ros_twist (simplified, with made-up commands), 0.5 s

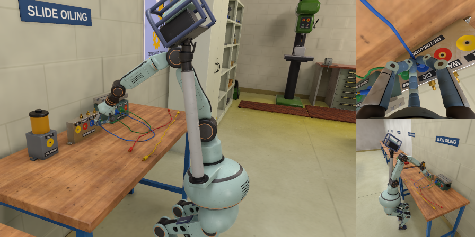R 527 188 79, 53 11 -84, 64 60 49, 3, tips 0 -7 147, 12 3 146, -8 -4 147. Base. Camera -527 1112 575, 48 -82 -32, -85 -52 5

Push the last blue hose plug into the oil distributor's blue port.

twist: {linear: {x: 0.019, y: 0.003, z: 0.003}, angular: {x: 0.00, y: 0.00, z: 0.00}}
gripper: {position: 0.013}
thumb: {thumb_x: 0.000, thumb_y: -0.004, thumb_z: 0.004}
index: {index_x: 0.007, index_y: 0.004, index_z: 0.007}
middle: {middle_x: -0.008, middle_y: 0.005, middle_z: 0.010}
cmd_vel: {linear: {x: 0.000, y: 0.000}, angular: {z: 0.000}}
